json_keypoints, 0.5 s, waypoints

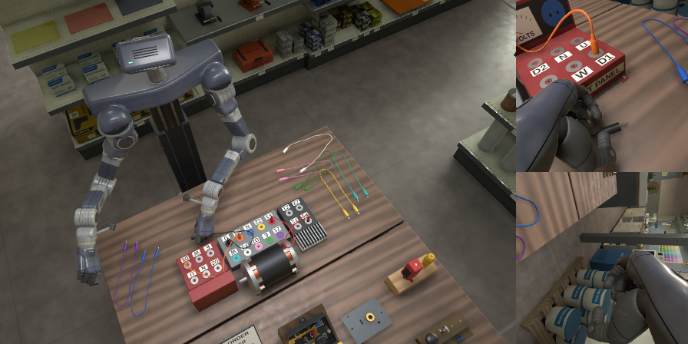R 451 -549 203, 12 -67 -73, 98 18 0, 14, tips 17 26 107, 17 68 108, 6 43 74, -10 40 66, -21 39 59. L 408 -125 23, -17 -42 -89, -93 37 0, 9, tips 17 -30 105, 18 -63 107, 7 -44 73, -10 -40 65, -21 -39 59. Base. Camera 1181 -140 1587, -50 22 -84, 48 88 -5
{"right": {"points": [436.7, -468.7, 290.9, 434.4, -551.9, 202.8, 468.3, -545.9, 202.9], "thumb": [17.2, 26.2, 106.8], "index": [17.1, 68.0, 107.9], "middle": [5.8, 43.2, 74.2], "ring": [-9.9, 40.1, 65.7], "little": [-21.3, 39.3, 59.5]}, "left": {"points": [428.5, -74.9, 130.1, 394.8, -119.6, 23.1, 421.4, -130.3, 23.0], "thumb": [17.4, -30.0, 105.4], "index": [17.9, -63.5, 106.5], "middle": [6.5, -43.8, 73.5], "ring": [-9.8, -40.2, 65.5], "little": [-21.4, -39.1, 58.9]}, "base": [0.0, 0.0, 0.000]}

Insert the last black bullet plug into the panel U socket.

{"right": {"points": [436.8, -468.9, 290.7, 434.3, -552.2, 202.6, 468.4, -546.0, 202.7], "thumb": [16.9, 25.6, 107.0], "index": [17.2, 67.6, 108.2], "middle": [5.7, 43.4, 74.4], "ring": [-9.9, 40.1, 65.4], "little": [-20.7, 38.8, 58.7]}, "left": {"points": [427.4, -77.6, 102.7, 396.9, -123.6, -4.4, 417.7, -131.9, -4.4], "thumb": [17.9, -34.4, 106.8], "index": [18.2, -59.0, 108.0], "middle": [6.5, -43.9, 73.6], "ring": [-10.0, -40.2, 66.4], "little": [-21.3, -39.1, 59.8]}, "base": [0.1, -0.1, 0.000]}
